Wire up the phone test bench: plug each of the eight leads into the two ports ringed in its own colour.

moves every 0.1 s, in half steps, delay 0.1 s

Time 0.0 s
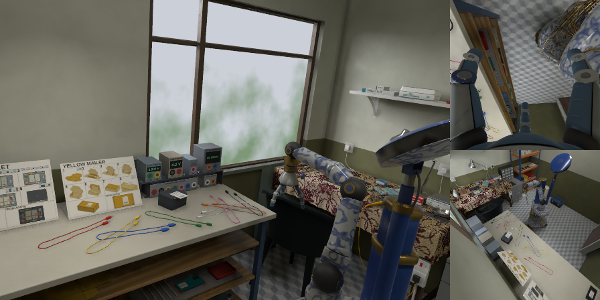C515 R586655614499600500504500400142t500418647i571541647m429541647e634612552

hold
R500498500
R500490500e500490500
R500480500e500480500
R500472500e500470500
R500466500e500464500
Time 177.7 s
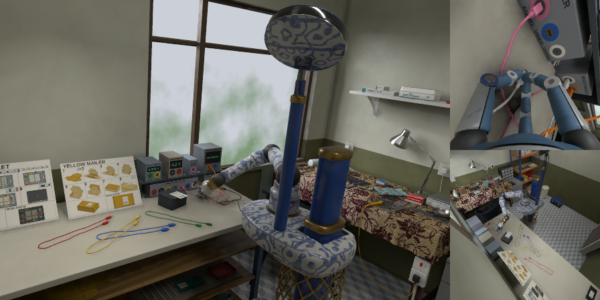C515 R480700728457562566555461573004t500487646i502501643m489509646e576620696

Rt500493500i515509503m493502500
Rt500494501m493502501
Rm496502501
Rt500499500
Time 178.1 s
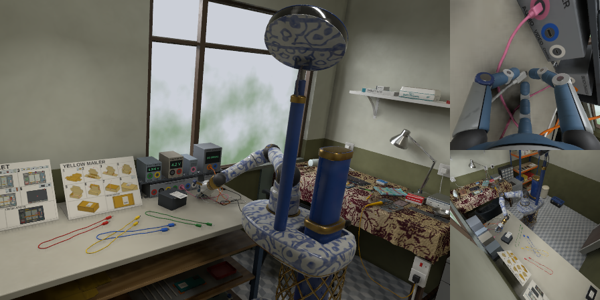C515 R480700728457562566555461573020t500481646i514508646m484509646e576620696

hold
R499492499
R500478500
R499470501494500497500m501500500
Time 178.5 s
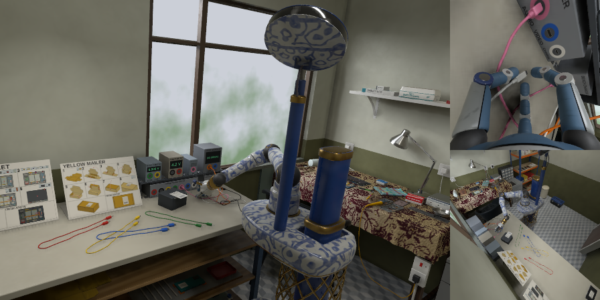C515 R480699728457562566555461573026t500479646i518510646m481510647e576619696

R500470503489500492500
R499476504482500487500
R499484504475500483500e486454492
R497488503470500482500e480464492
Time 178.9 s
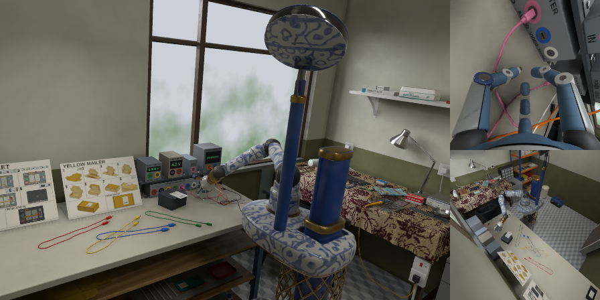C515 R480694728459567562554463576025t500479646i518510646m482510647e575611695

R497490503469500480500
R499492504469500480500
R496492504469500480500
R496492504470500479500
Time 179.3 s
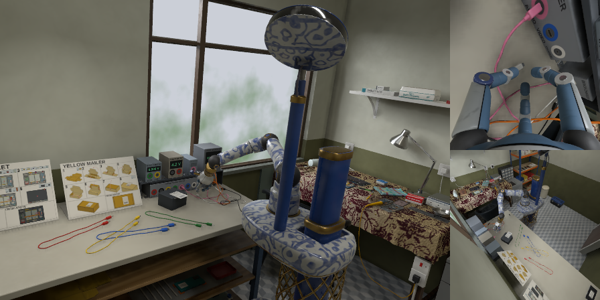C515 R480692728471585544549474583025t500479646i518510646m482510647e571604693

R496492504470500479500
R497494503467500479500
R497494503469500480500
R497494503470500482500
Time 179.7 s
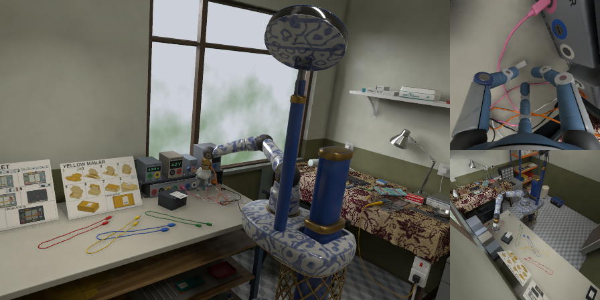C515 R480691729486596523546486588025t500479646i518510646m482510647e563607692

R496494504473500482500
R497496506477500483500
R497498503486500489500
R500498500492500494500
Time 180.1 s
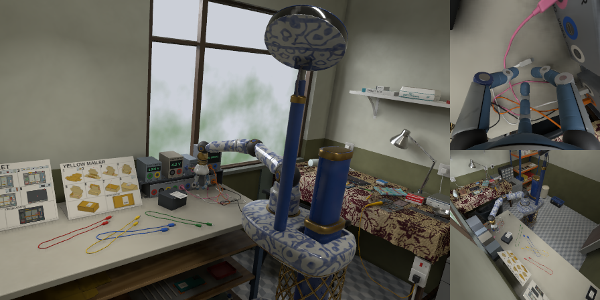C515 R479690729498600502545499589025t500479646i518510646m482510647e550614689

hold
hold
hold
R499510501501504499500
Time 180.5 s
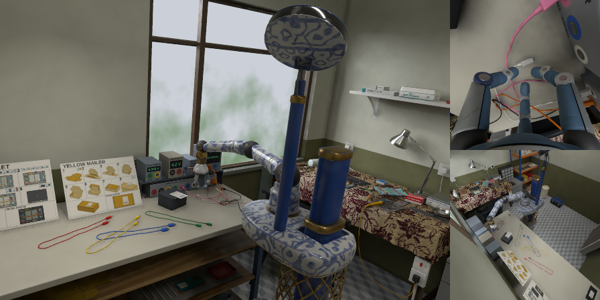C515 R479690729501600498545502589025t500479646i518510646m482510647e547616688

R496522501501508499500
R494530503501512499500
R494532503500512500500
R494528503501510501500
